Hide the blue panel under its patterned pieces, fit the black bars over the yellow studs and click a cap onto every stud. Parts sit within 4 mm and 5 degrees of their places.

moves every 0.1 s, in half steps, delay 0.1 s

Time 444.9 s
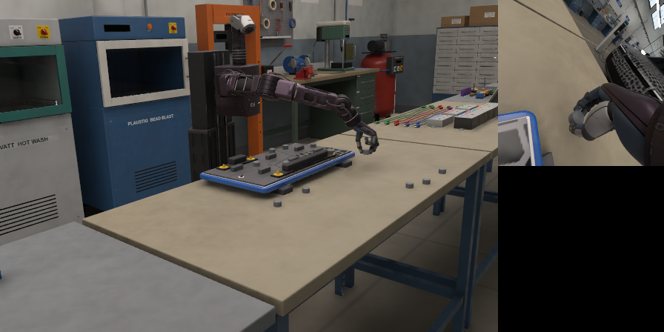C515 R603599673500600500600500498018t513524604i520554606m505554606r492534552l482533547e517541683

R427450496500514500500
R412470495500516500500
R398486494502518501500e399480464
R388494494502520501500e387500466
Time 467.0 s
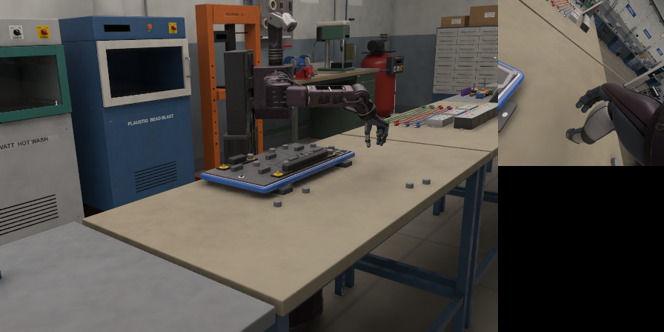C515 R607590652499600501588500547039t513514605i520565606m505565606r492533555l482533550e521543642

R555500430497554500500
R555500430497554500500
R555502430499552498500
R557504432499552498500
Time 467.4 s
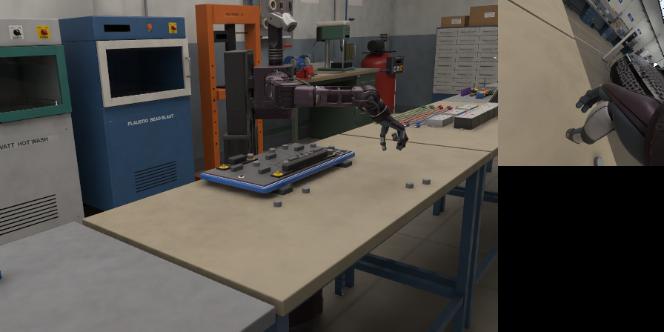C515 R618590637499600501599501511039t513514605i520565606m505565606r492533555l482533550e529543642

R555508430497552500500
R554512431497552500500
R553520434497550500500
R552524435497548500500
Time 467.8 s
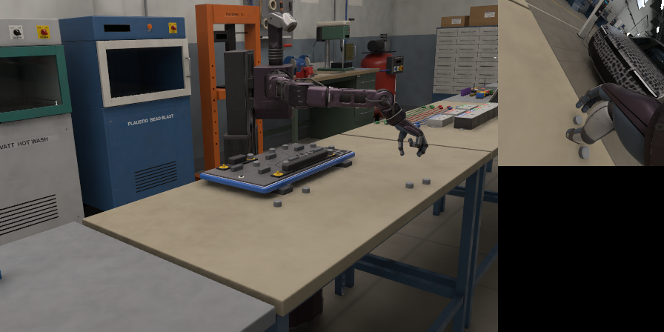C515 R629592622500600501597501474039t513514605i520565606m505565606r492533555l482533550e541544644

R544522445497542500500
R532518462497532500500
R517512483497518500500
R506504495
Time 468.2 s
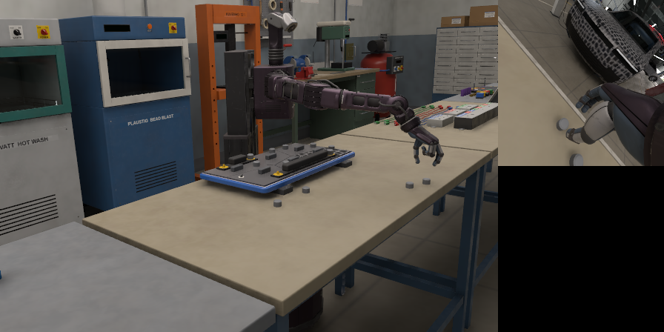C515 R637597612500600501587501450039t513514605i520565606m505565606r492533555l482533550e554546648

hold
hold
hold
Re504476499
hold
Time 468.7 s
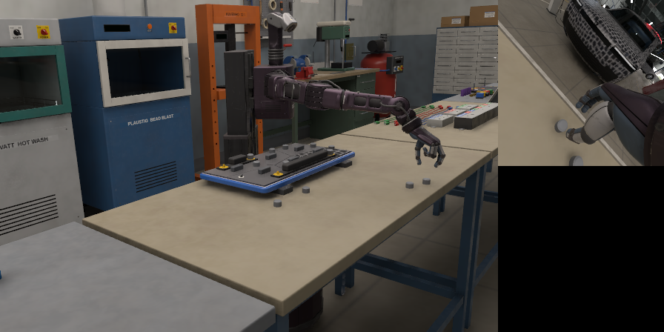C515 R638597612500600500586500449039t513514605i520565606m505565606r492533555l482533550e556546649

hold
R500518503t500504499i500497499m500498499e507502502
R498538501t500505499i500496499m500497499r500501498l500500499
R500550503t500503500i500498500m500498500r500501500l501500500
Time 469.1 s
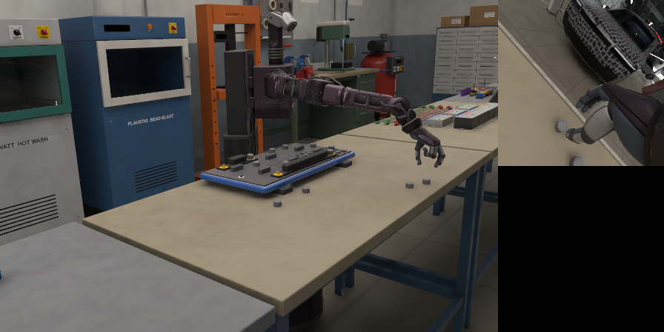C515 R638600612500600500586500449036t513515604i520563605m505564605r492533555l482533550e557544650

R498556501t500499500i500501500l500500501
R498548501r500500501l500500501
R498534501
R498516504
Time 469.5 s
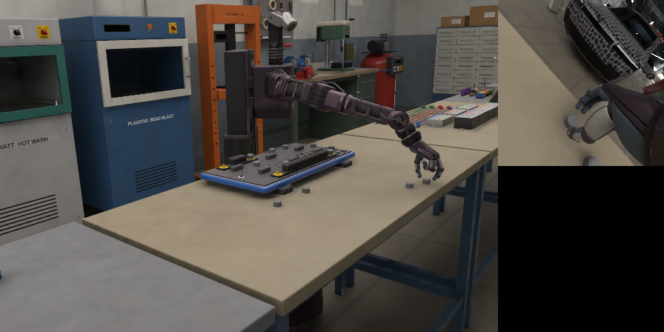C515 R638610611500600500586500449034t513516604i520563605m505563605r492534555l482533550e559549651

R498504504
hold
Rt500504500i500496500m500495500
hold
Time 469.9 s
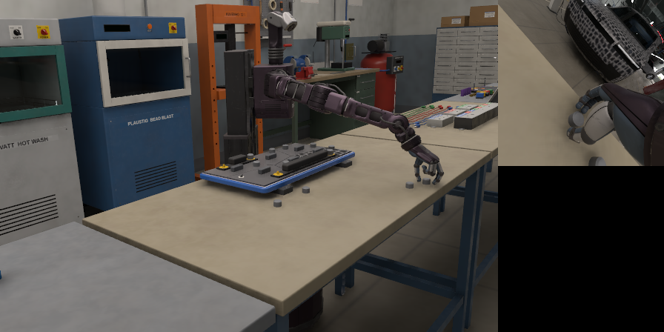C515 R638611611500600500586500449034t513516604i520562605m505562605r492534555l482533550e560549651

Rt500504500i500496500m500495500
Rt500504500i500496500m500495500
Ri500496500m500495500
Rt500503500i500496500m500495500
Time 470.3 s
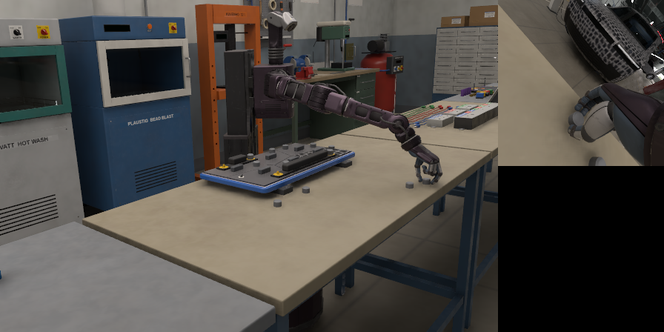C515 R638611611500600500586500449024t513521604i520558605m505556606r492534555l482533550e560549651

Rt500504500i500496500m500494500
Rt500499500i500496500m500499499
Ri500496500
Ri500495500
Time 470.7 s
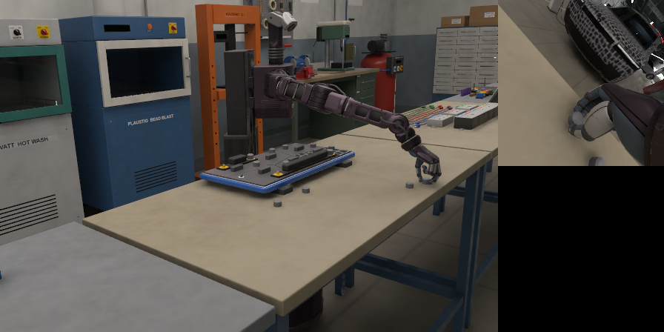C515 R638611611500600500586500449020t513521605i520553605m505553606r492534555l482533550e560549651

Ri500495500
Rt500505500i499499500m500499500l500500499
R497496502t500506499r500500498l500500498
R498484504t500507499m500498500
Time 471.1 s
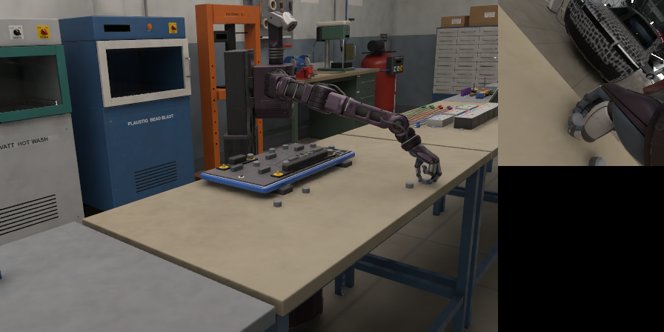C515 R638611611500600500586500449019t513521605i520551606m505553605r492534555l482533549e559549651

R498466504i500497499m500497500r500500497l501500498
R494438505500498500500t500504499m500497499l501501498
R485420511500496500500
R467416519502492499500
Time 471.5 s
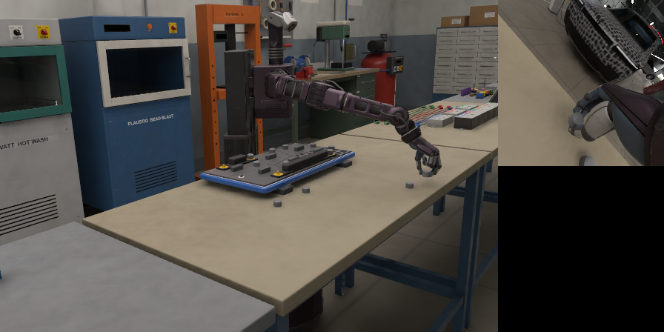C515 R637603612500600500586500450018t513522604i520551606m505553605r492534552l482533547e557546650

R450426529502488499500
R433450537500484500500
R421470545500480500500
R407488553501476502500
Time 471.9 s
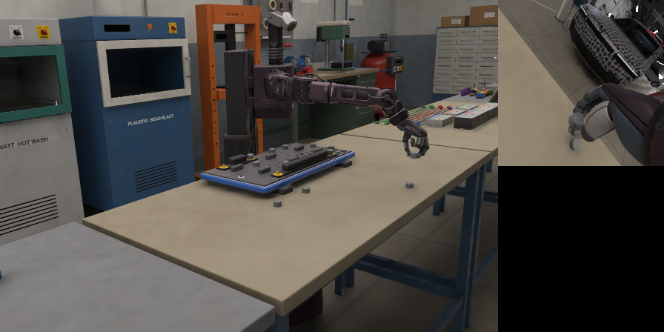C515 R625590619500600499591499459018t513522604i520551605m505553605r492534552l482534547e538540643

R399494559501472502500
R393498561501472502500
R392500562503472500500e386528506
R393502561503472500500
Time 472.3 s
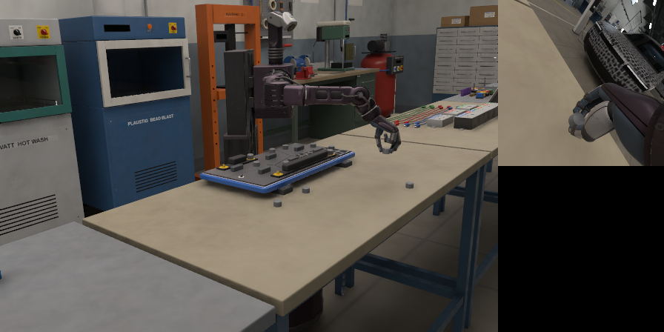C515 R607589629500600499597500475018t513522604i520551605m505553605r492534552l482534547e520542642

R393502561501470502500
R393500561501470502500e395538532
R396500561501472502500e402546539
R396502561503472500500e404546548
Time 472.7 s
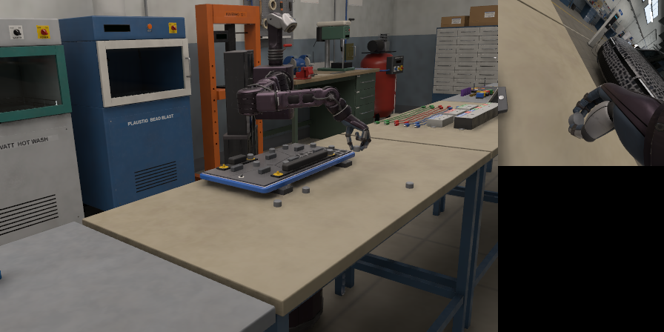C515 R585589641501600499600499494018t513522604i520551605m505553605r492534552l482534547e498548646

R395504559501472502500e408532554
R395504559501470502500e409528562
R398504560501472502500e418526567
R396508561501472502500e415510577
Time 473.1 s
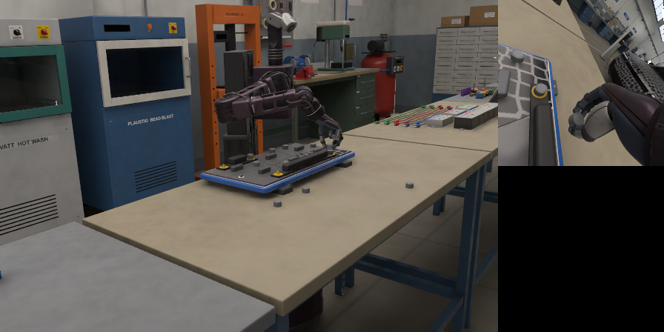C515 R564590652501600499599499514017t513522604i520551605m505553605r492534552l482534547e479556657

R399510559501472502500e414490582
R414508548501476502500e431470572
R437506536501482502500e450470557
R465504520t501504500m500497499e476486532
